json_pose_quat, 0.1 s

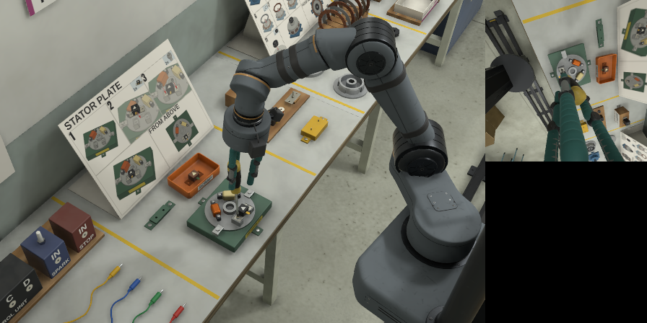R 499 132 206, 7 5 -100, 82 56 9, 38. Base. Camera -126 826 1274, 45 -51 -73, -74 -67 1
{"arm": {"position": [0.499, 0.132, 0.206], "rotation": [0.020, 0.467, 0.883, 0.039], "gripper": 0.038}, "base": [0.000, 0.000, 0.000]}

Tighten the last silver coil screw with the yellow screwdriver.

{"arm": {"position": [0.499, 0.134, 0.204], "rotation": [0.024, 0.648, 0.760, 0.036], "gripper": 0.022}}
